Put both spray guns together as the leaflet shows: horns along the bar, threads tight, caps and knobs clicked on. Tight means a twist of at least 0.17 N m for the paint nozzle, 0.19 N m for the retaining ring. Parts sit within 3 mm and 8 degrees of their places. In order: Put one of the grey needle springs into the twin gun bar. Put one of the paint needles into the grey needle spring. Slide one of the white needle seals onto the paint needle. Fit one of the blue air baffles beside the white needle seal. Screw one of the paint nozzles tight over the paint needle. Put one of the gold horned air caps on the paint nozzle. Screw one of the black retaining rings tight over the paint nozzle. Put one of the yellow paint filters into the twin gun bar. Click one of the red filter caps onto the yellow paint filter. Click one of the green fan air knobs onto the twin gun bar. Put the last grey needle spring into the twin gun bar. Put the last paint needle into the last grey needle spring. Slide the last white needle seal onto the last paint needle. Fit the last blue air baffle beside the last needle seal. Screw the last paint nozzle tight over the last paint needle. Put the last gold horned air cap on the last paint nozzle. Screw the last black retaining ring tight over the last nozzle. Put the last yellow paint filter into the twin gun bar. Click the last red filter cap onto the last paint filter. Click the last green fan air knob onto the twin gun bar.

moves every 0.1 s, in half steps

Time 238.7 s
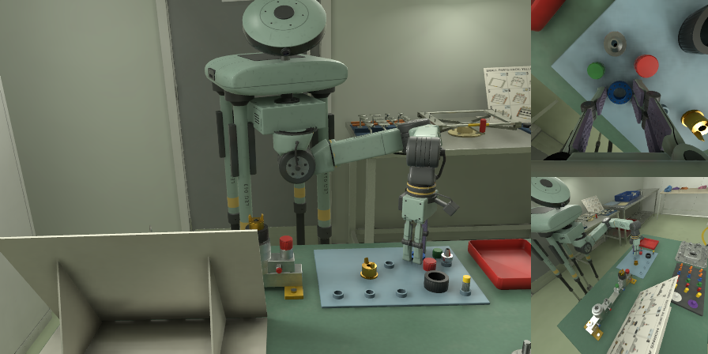C519 R583637506500600500437500422038e605588593

hold
hold
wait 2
R500474500
R497448500
R482420497
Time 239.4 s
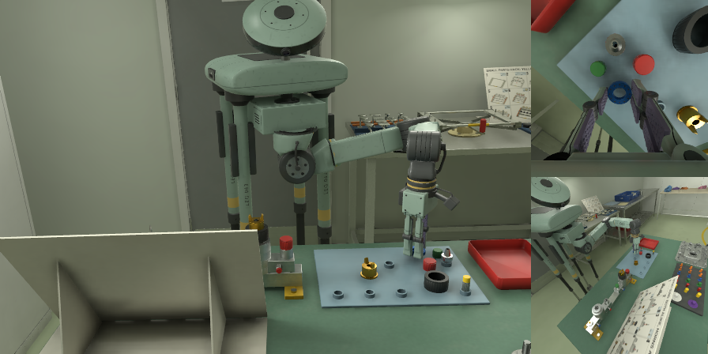C519 R583631506500600500437500422038e604586593

R464410493
R438412490
R419424488e480456459
R405436487e478460454
R401446485
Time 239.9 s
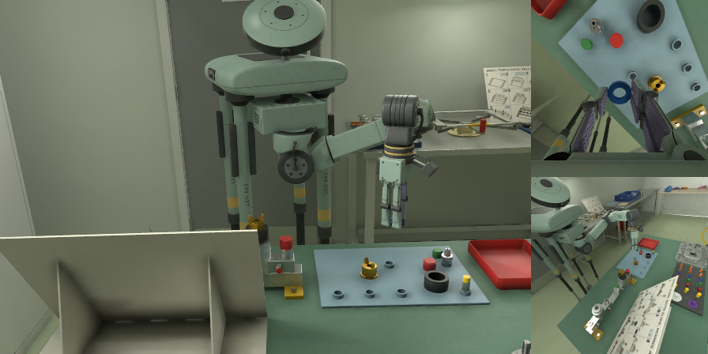C519 R567611504501600500437500422038e599574584

R395452484
R392458484
R391462485
R389466484
R388468482e461480429
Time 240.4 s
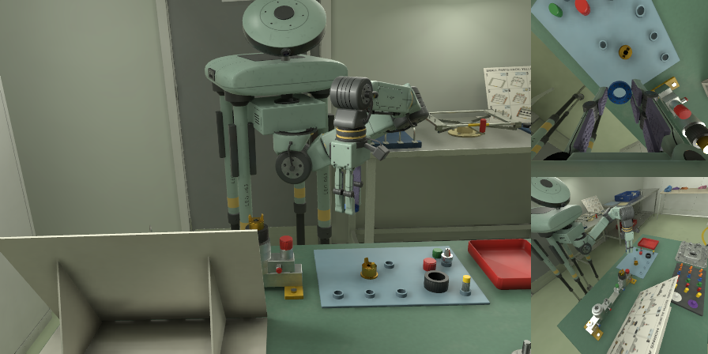C519 R539600500501600500437501422038e590562571

R388472482e460496419
R387474483e453494420
R388476485e446498417
R388478485e440494422
R388482482e434490427
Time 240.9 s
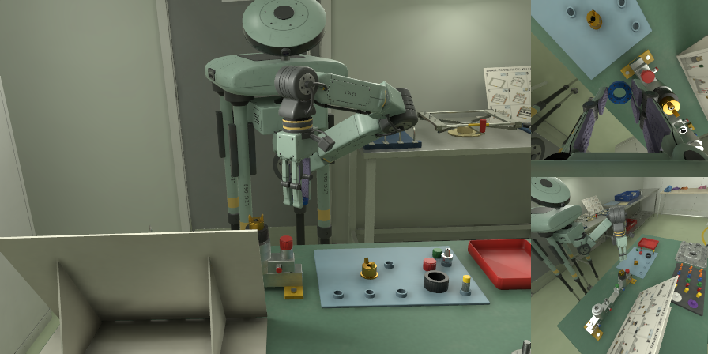C519 R510593496500600500437501422038e577560550

R387482483e426498424
R385482485e421500427
R387486483e415490442
R387488483e412486451
R384488483e404506441
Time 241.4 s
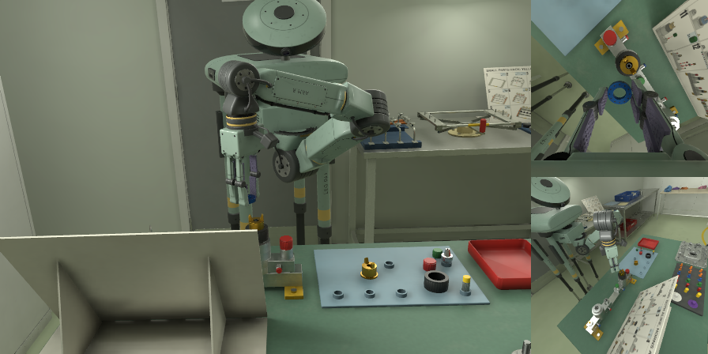C519 R481589492501600501437501422038e555558533

R384490483e401510446
R385494482e398504459
R384494483e393496473
R384498483e393498478
R387504483
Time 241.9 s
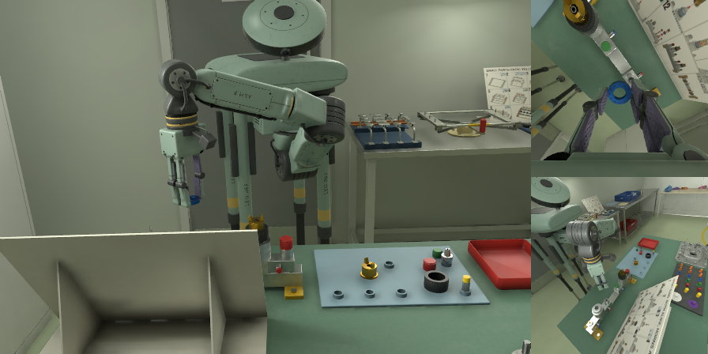C519 R451588488501600501437501422038e527559523

R394512483
R403520485
R434530489
R471534493
R495524497
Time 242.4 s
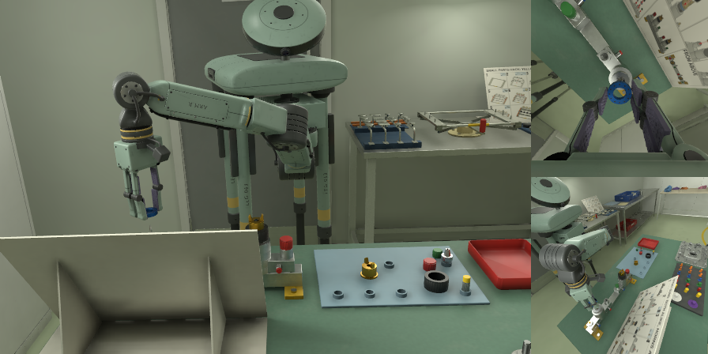C519 R431593485501600500437501422038e508562521

R502510499
hold
hold
R502516499
R503534497
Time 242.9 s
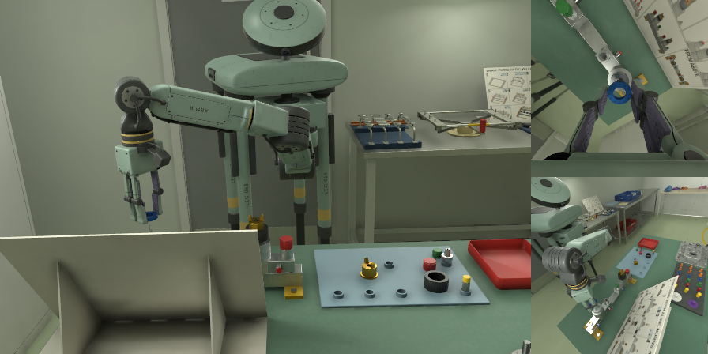C519 R431595485500600500437500422038e509562520

R503546497
R502546499
R498538501
R500524500
hold
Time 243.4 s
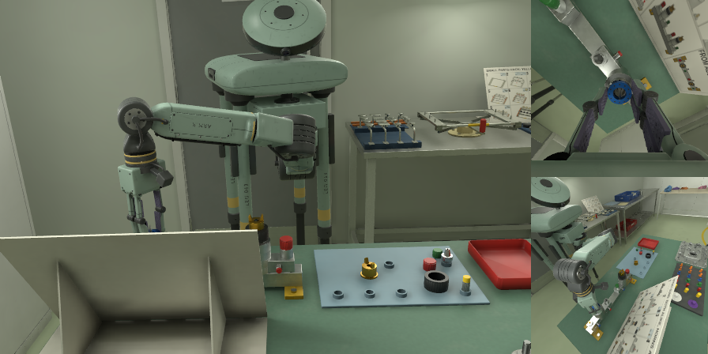C519 R431605485500600500437500422038e512566518

hold
R500500500
hold
R500500500500500500511
hold
hold
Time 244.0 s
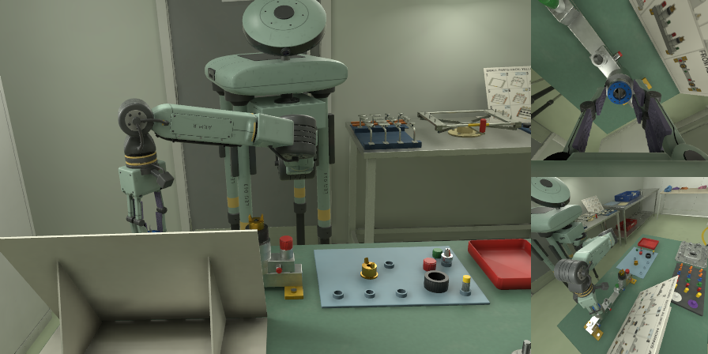C519 R431606485500600500437500422047e512566518

hold
R500496500
R500476500
R506454501500498500500
R537446504500488500500
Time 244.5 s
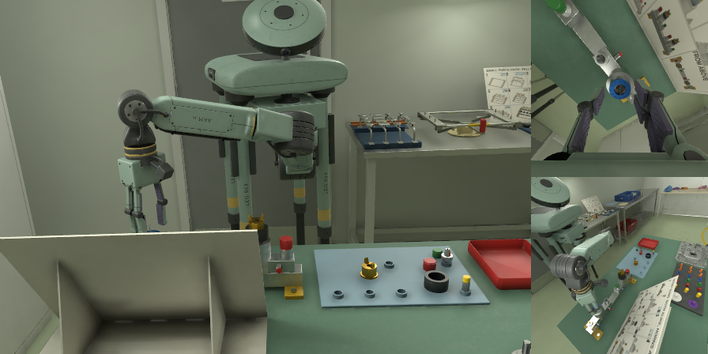C519 R432599485500600500438500422049e512564519

R573452505500478500487
R602464505500474500500
R612474508500474500500e600484519
R613484509500472500500
R613490509502472499500
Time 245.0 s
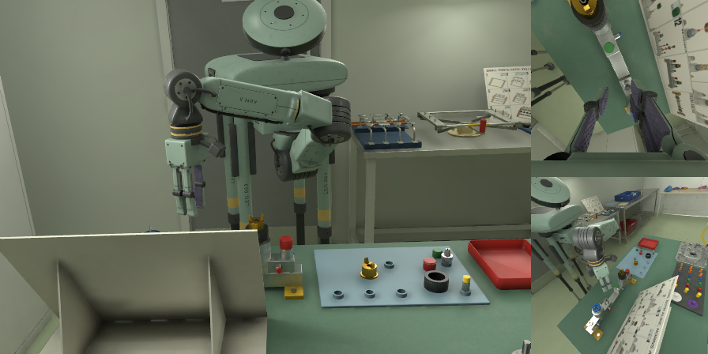C519 R459592486500600499458499409036e533559524

R614492508502472499500
R612494508502472499500
R614494508502472499500
R616496510502472499500e586504546
R614498508502474499500
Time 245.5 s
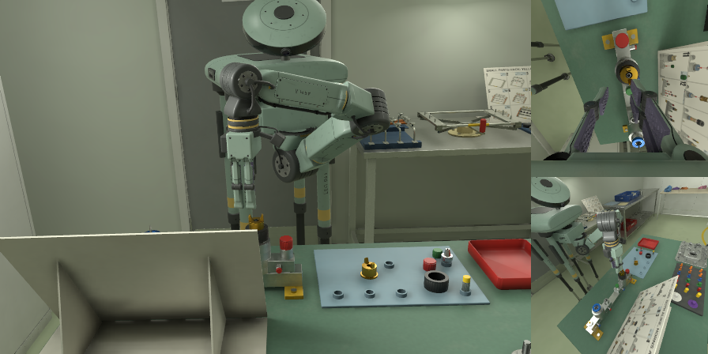C519 R488590489500600499481499402036e557557535

R614500508502472499500
R614502508502472499500
R613502509502472499500
R612504508502474499500e562514555
R614506508502472499500e559518555
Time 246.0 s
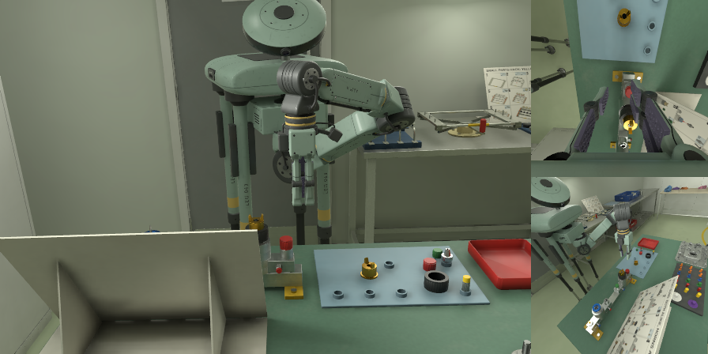C519 R517591491500600500505500400036e576559549

R612508508500474500500
R614508508500472500500
R612508508502474499500
R612512508502472499500
R612516508502472499500e536520551
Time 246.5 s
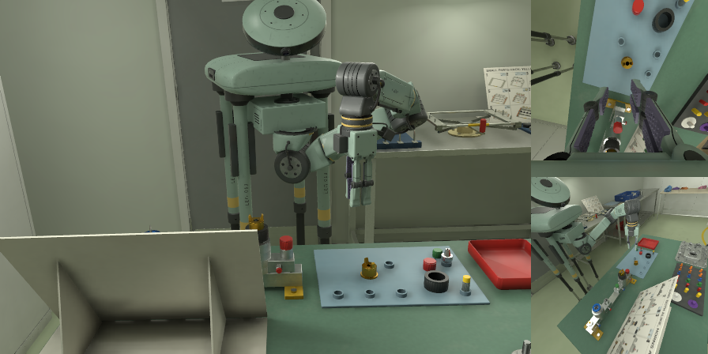C519 R546594493500600500530500405036e588563564

R612516508500472500500e532522549
R612520508500474500500e528520547
R610524509500474497500e524518542
R610528509500472497500
R606532507499472498500
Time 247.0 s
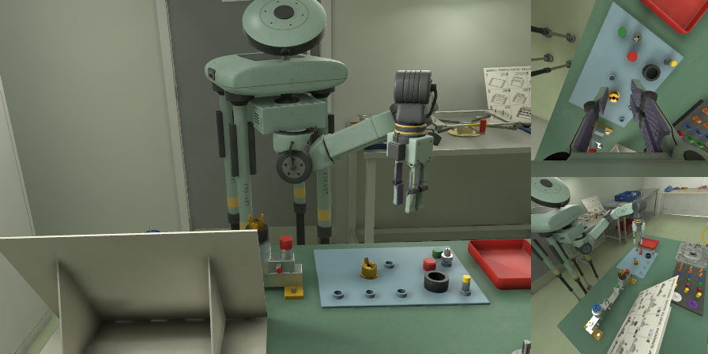C519 R575600495500600500552500415036e595569576

R606542507500472500500
R599550508500474500500
R583564508500474497500
R565570504500476497500
R538566503500482500500
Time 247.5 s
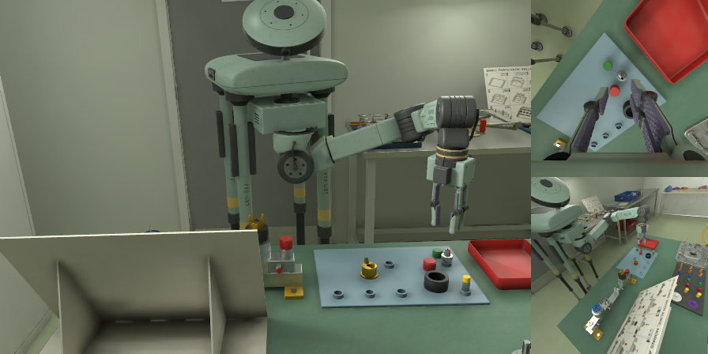C519 R596615496500600501570501429036e600576583

R516550500500490500500e510528510
R503528500499496498500e507518505
hold
hold
hold
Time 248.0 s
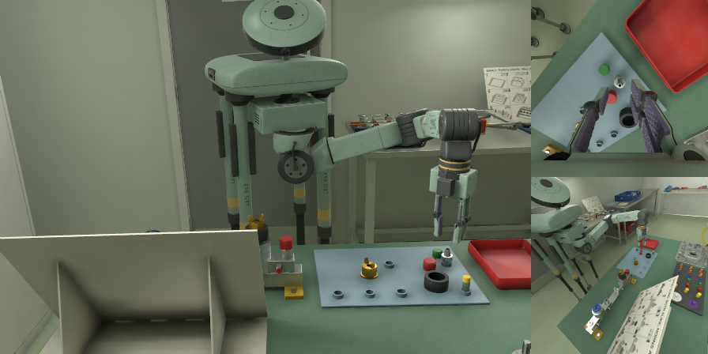C519 R597620496500600500572500431036e602580584

R500522500
R500544500
R500556500
R500552500
R500538500
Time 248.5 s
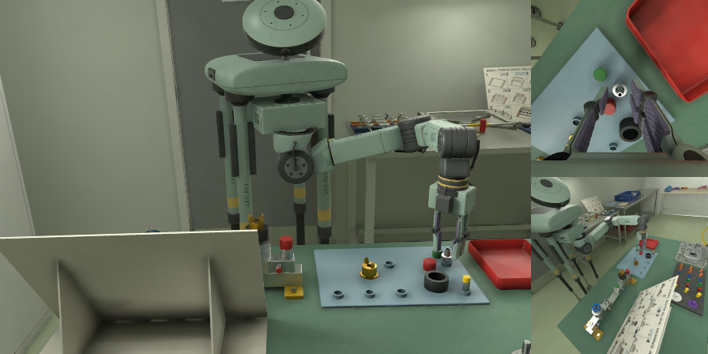C519 R597631496500600500572500431036e603584585

R500524500500500500484
R500512500
R500506500
R500502500
hold
hold
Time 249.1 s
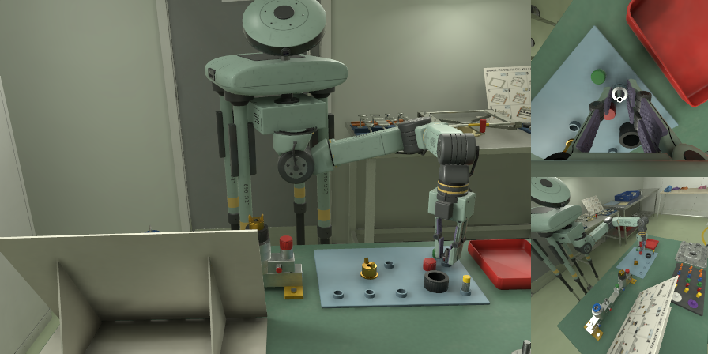C519 R597633497500600500572500431024e603586586

R500476500500500500495
R497450500500502500500
R478422498500508500500
R456412497500516500500
R432414495500520500500e484462477
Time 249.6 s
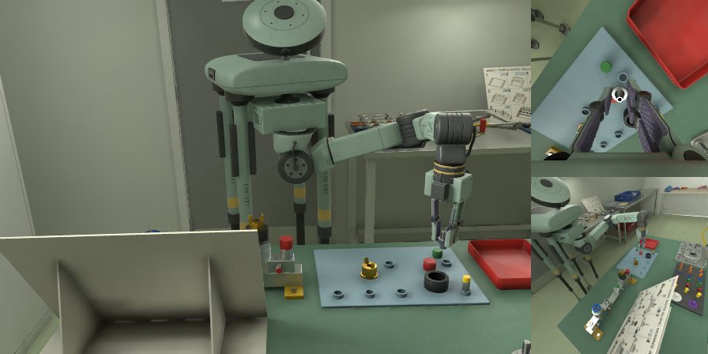C519 R593619496500600500568500427024e601579584

R415426494500520500500
R401440492500518500500
R398448492503518500500
R394454493501520502500
R393460491501520502500
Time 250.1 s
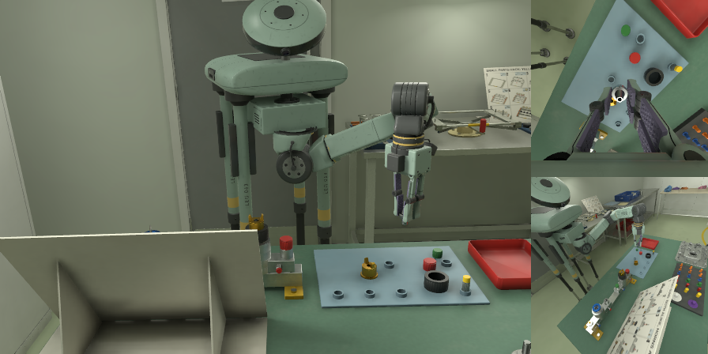C519 R568603494500600500554500416024e596570576

R391466492500518500500e474478454
R391466492500518500500
R388470492500520500500
R387470491500520503500
R387474491500520503500
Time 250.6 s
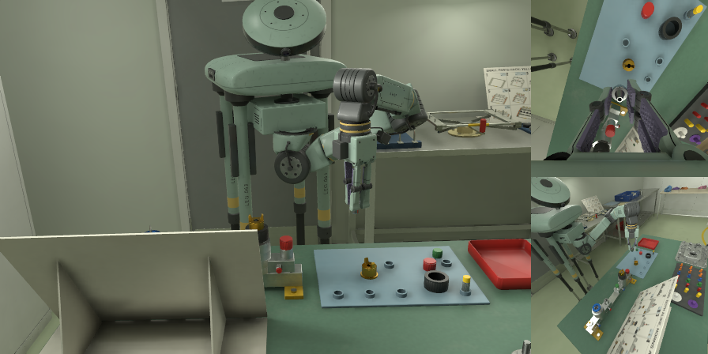C519 R540595492501600500539500408024e587563563

R387476491500520503500e454478442
R388478492500518500500e450482440
R386480492500520500500
R386482492500520500500
R387482491498518501500
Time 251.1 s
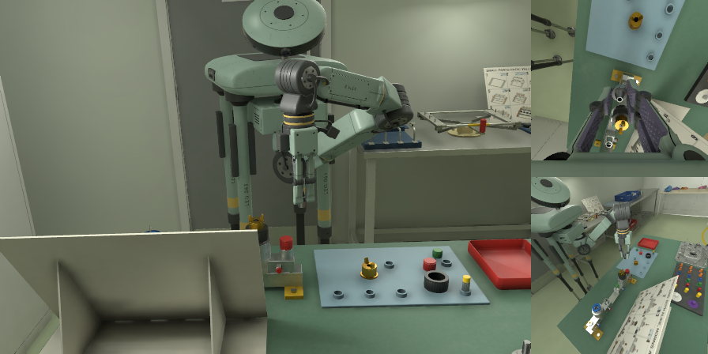C519 R511590490501600501523500403024e573557549

R386482492498518501500
R388484492498520501500e426488446
R383486491500520503500e421496443
R383490491498520501500e414500444
R383490491500520500500e410502449
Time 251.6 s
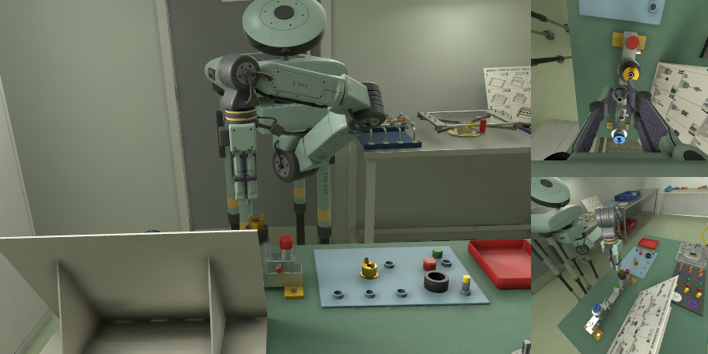C519 R481586488500600500506500400024e552554534

R386492492498520501500e407502454
R384494490498520501500e402504461
R386498492498518501500
R383498491498520501500
R384502490498520501500
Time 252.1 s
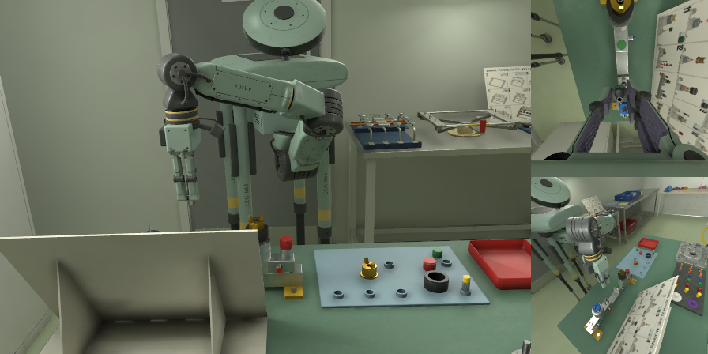C519 R451584486501600500488501401024e526555525

R390510491498518501500
R403520491498516501500
R437530495498512501500
R471534495
R495524497
